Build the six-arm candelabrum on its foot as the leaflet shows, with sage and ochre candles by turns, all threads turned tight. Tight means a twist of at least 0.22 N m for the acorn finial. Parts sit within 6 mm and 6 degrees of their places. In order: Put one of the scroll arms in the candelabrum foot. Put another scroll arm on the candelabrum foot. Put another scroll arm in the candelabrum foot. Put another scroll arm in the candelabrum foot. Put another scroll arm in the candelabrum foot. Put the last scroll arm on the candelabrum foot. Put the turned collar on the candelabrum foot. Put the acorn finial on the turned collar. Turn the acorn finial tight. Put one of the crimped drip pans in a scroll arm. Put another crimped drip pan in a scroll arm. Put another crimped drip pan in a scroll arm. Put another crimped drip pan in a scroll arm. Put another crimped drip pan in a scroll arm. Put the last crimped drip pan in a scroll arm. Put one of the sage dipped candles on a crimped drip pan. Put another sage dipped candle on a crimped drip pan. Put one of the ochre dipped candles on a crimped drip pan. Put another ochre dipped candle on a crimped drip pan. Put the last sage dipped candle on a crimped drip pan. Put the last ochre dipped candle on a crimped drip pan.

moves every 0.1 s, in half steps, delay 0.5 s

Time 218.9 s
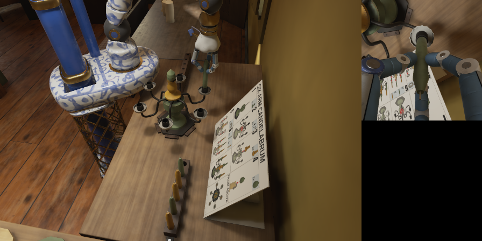C547 R517634443497600500599503516013t500485645i512507645m487507645e461537488

R500508500
R500518500
R500524500
R500522500
R498514499
hold
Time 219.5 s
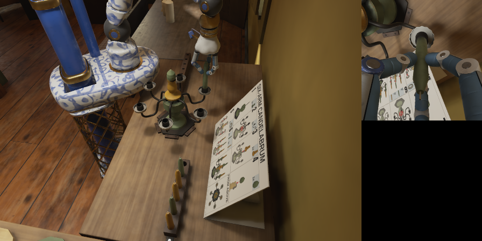C547 R517636443497600500599503516013t500485645i512507645m487507645e461538488

hold
Rt500505498i493496497m506497497
Rt500501500i499500500m501500500
Rt500499500i501500500m499500500
R500502500t500498500i501501500m499501500
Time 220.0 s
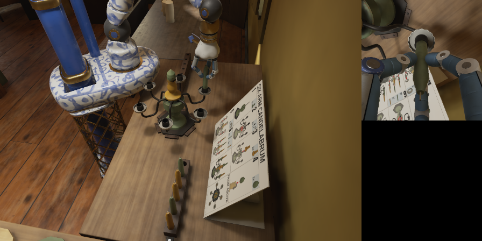C547 R517641443497600500599503516013t500485645i512507645m487507645e464539487

Rt500497500i502501500m498501500
Rt500497500i502501500m498501500
Rt500497500i503502500m497502500
Rt500497500i504502500m497502500
Rt500497501i504503501m497502501
Rt500497501i504502501m497502501
hold
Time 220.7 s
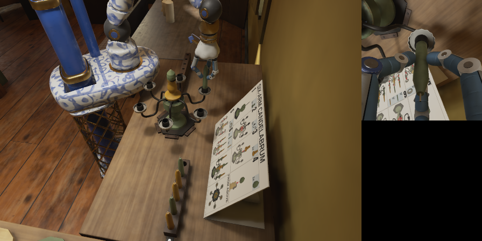C547 R517641443497600500599503516019t500482645i514508645m485509645e464539487

Ri502501501m498501501
Rt500499500
hold
R500490500
R500472500
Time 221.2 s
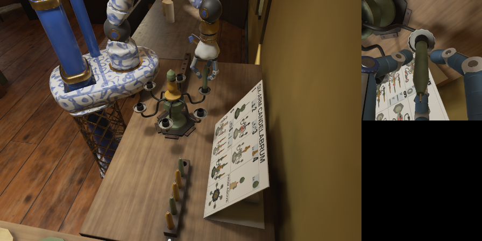C547 R517641443497600500599503516029t500477646i519511646m481511646e464539487

R500452500
R500436500
R499430493
R494432478
R487452452
R478482422
R472510400
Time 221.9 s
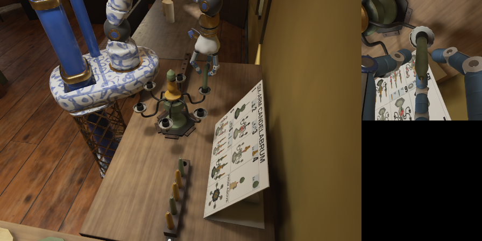C547 R517634443497600500599503516031t500476646i520512647m480512647e461537488

R468528392
R467542390499500497500
R467550390
R466552391499500497500
R468554394
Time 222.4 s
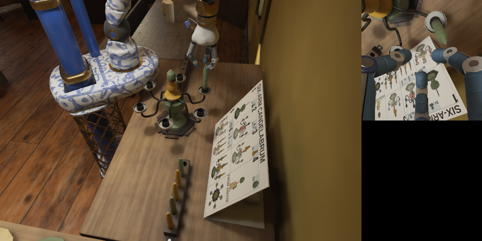C547 R513622431497600500599503516031t500476646i520512647m480512647e458536485

R469558397
R471560397499500497500
R469560397
R468558394497500497500e512564423
R471554397
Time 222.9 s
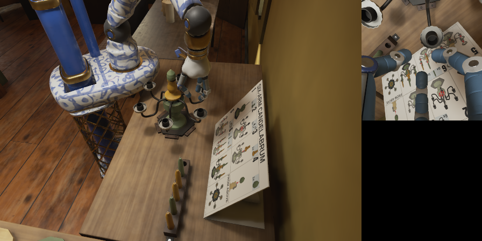C547 R504634403498600501599502516031t500476646i520512647m480512647e467544471

R474548405
R477538419499500497500
R483524441
R489512463
hold
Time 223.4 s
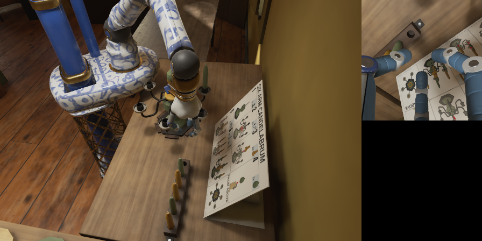C547 R496649376499600501599501516031t500476646i520512647m480512647e472559450

hold
hold
hold
hold
R497512501
